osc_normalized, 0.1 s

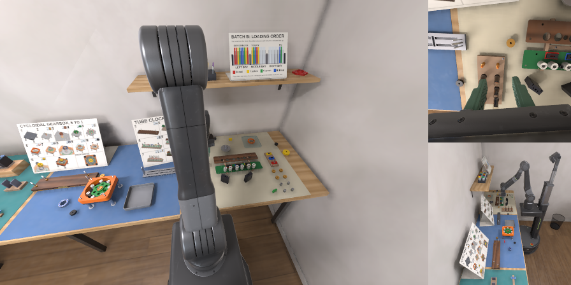R 444 -34 166, 0 1 -100, 13 -99 -1, 42. Base. Head -9 41. Camera -86 -12 723, 74 -11 -66, -15 -99 0

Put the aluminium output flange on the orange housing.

[0.026, -0.126, -0.003, 0.008, 0.002, 0.007, 0.24, 0.000, 0.000, 0.000, 0.000, 0.000]
